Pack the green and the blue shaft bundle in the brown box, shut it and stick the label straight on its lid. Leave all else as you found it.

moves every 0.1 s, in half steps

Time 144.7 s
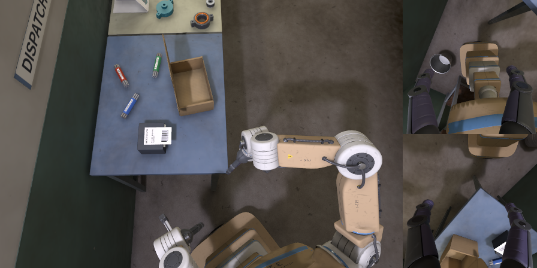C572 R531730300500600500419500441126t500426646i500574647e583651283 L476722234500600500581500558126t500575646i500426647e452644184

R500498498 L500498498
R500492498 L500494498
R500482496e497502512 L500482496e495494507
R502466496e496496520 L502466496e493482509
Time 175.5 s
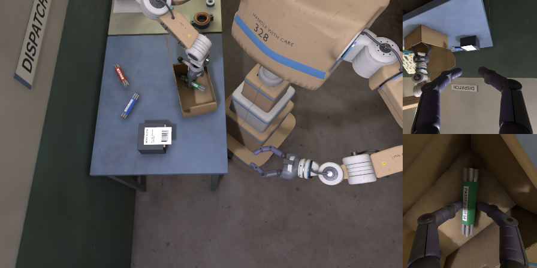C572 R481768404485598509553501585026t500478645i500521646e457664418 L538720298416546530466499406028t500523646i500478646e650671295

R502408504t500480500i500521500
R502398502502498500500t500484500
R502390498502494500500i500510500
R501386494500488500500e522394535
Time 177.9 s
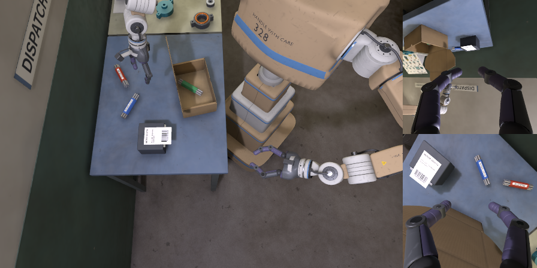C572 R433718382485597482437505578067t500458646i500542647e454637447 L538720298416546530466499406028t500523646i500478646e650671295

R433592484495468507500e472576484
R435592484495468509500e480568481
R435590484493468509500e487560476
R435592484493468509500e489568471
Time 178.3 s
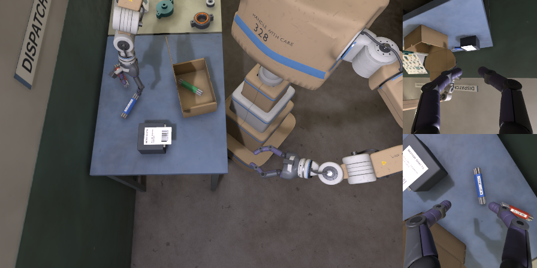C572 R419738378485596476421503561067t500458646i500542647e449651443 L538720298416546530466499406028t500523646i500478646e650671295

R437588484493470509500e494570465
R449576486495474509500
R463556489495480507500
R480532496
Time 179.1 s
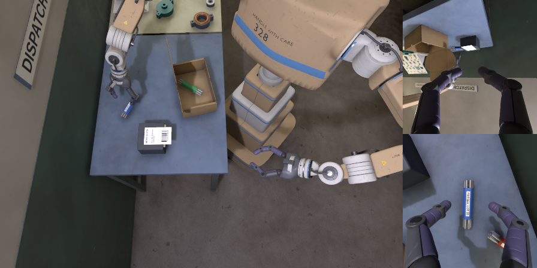C572 R406755375484594469410499544067t500458646i500542647e449664437 L538719298416546530466499406028t500523646i500478646e650671295

hold
R505522505500502498500t500512500i500488500
R509546507
R509560509t500512500i500488500
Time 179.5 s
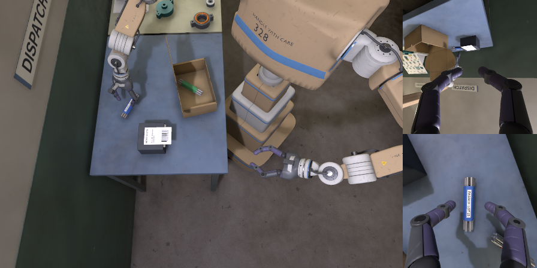C572 R407761375485594470410500544048t500468646i500533647e449667436 L538720298416546530466499406028t500523646i500478646e650671295

R507560507t500503500i500494499
R505556505t500512498i500483496
R504544502t500503500i500494499
R504526502t500510498i500485497
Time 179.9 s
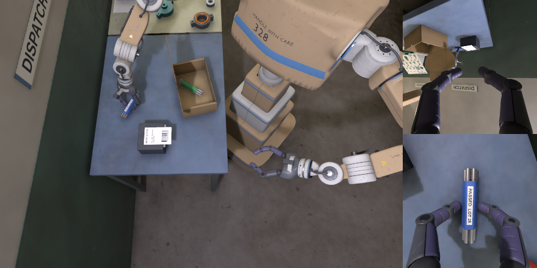C572 R408773376485594470410500544029t500476645i500522645e450675434 L538720298416546530466499406028t500523646i500478646e650671295

Rt500495501i500507502
Ri500508502
Rt500493501i500511502
Rt500505501i500496501
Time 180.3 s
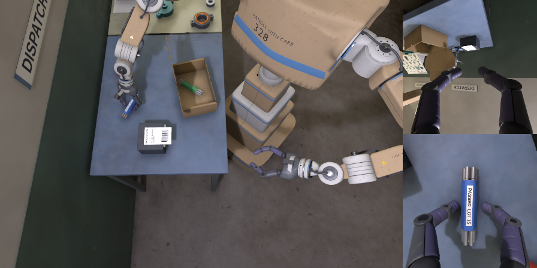C572 R408773376485594469410500544040t500471646i500528647e450676434 L538720298416546530466499406028t500523646i500478646e650671295

Rt500511500i500489500
R500496502t500512500i500488500
R502494502t500503499i500495498
R502490504t500509496i500485494
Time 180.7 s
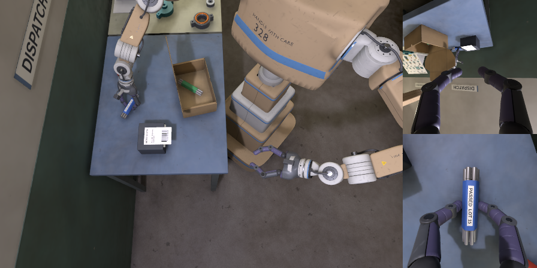C572 R408773376485594470410500544025t500479646i500521647e450676433 L538720298416546530466499406028t500523646i500478646e650671295

R502468504t500518491i500472486
R502440500t500524488i500466482
R511414493498502498500
R524398487500506496500t500524489i500465482
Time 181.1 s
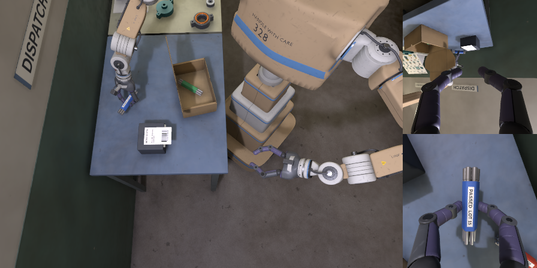C572 R409761375485594469411501545021t500481645i500519646e449669436 L538719298416546530466499406028t500523646i500478646e650671295

R539394477500512496500
R552398468503516494500
R565406460503518492500
R572412454503518492500
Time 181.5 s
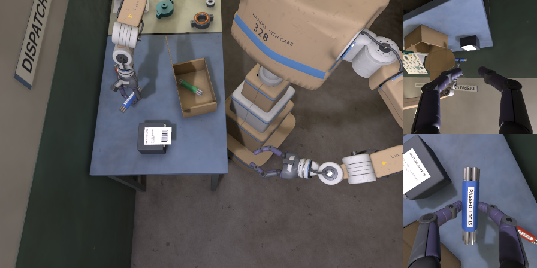C572 R420741368486595472417504555021t500481645i500519646e450656436 L538720298416546530466499406028t500523646i500478646e650671295

R576420453503520492500
R579422451501522492500
R580428451501522492500
R582432452503522494500
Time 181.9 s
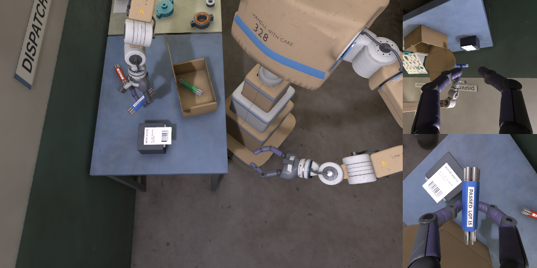C572 R436727357486596475426507567021t500481645i500519646e455647428 L538720298416546530466499406028t500523646i500478646e650671295

R588436454503522494500
R592438455501524494500
R594444459501526494500
R599450462501528494500e559466443
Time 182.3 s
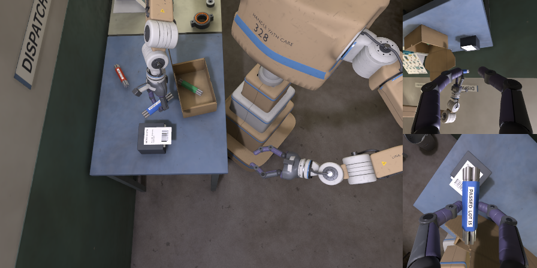C572 R454715348486597479440508579021t500481645i500519646e464640418 L539720298416546530466499406028t500523646i500478646e650671295

R602460472501528494500e567458450
R607466481501532494500e570456458
R607480499502534496500e562466467
R609490513502538496500e558470473
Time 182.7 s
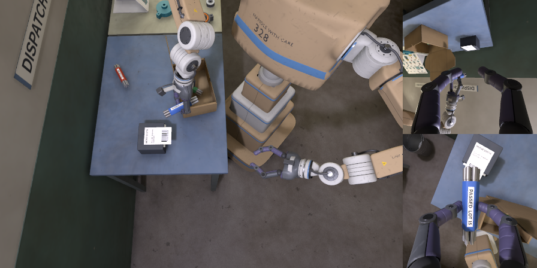C572 R477710344484597484460509591021t500481645i500519646e477631409 L539720298416545530466499406028t500523646i500478646e650671295

R601506530502540496500e545480479
R592516541502540498500e538486483
R574526551504540498500e528494485
R557532557504540498500e520502484
